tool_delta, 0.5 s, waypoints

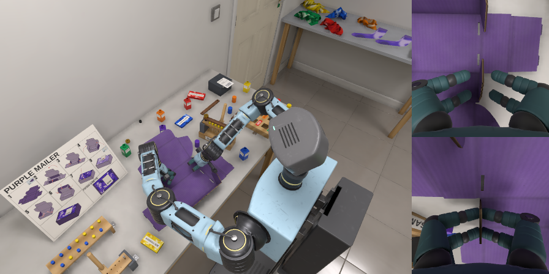R -23 1077 775, -34 88 34, -71 0 -70, 0, tips 19 -6 107, 19 6 107, -19 6 108, -19 -6 108. L -171 1062 622, 22 95 -22, -72 0 -70, 28, tips 19 23 109, 19 -22 109, -19 -22 109, -19 22 109. Base. Camera 1117, 2 75 66, 100 -2 0

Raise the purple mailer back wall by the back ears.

R500500501500499500500t500512492i500482483m500482481r500518482 L500500511500500500487t500494500i500507500m500507500r500493500
